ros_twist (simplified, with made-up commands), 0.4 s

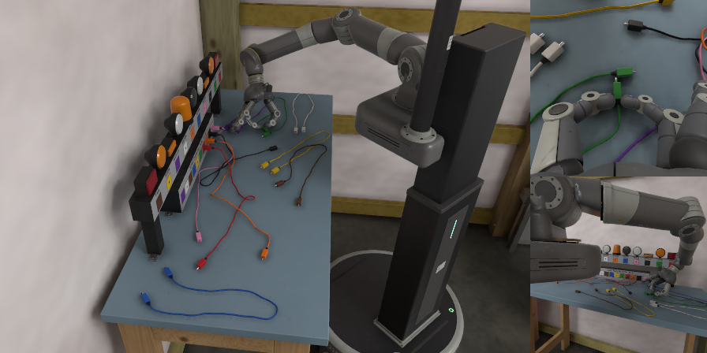R 596 162 859, -53 24 -81, 22 96 15, 8, tips 0 -17 158, 30 121 160, 0 14 159, -30 118 163. Base. Camera -620 1118 1778, 63 -50 -60, -62 -78 0

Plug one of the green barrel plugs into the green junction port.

twist: {linear: {x: 0.000, y: 0.000, z: 0.055}, angular: {x: 0.00, y: 0.00, z: -0.15}}
gripper: {position: 0.000}
thumb: {thumb_x: 0.000, thumb_y: -0.003, thumb_z: 0.001}
index: {index_x: 0.000, index_y: -0.021, index_z: 0.016}
middle: {middle_x: 0.000, middle_y: 0.003, middle_z: 0.004}
ring: {ring_x: 0.000, ring_y: -0.018, ring_z: 0.013}
cmd_vel: {linear: {x: 0.000, y: 0.000}, angular: {z: 0.000}}
